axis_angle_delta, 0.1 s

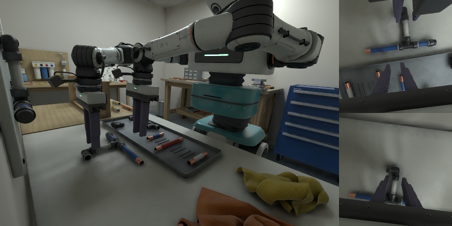R 562 -157 42, 1 0 -100, -3 -100 0, 38. L 421 -104 63, 5 0 -100, 0 -100 0, 30. Base. Camera 715 339 282, -68 -68 -27, -72 69 5

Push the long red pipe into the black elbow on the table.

right position: 0.9 -0.8 0.8; rotation: 0.17 0.98 -0.09 0.3; gripper: 0.0
left position: -2.8 4.2 0.2; rotation: 0.01 1.00 0.03 13.2
base: 0.0 0.0 0.0
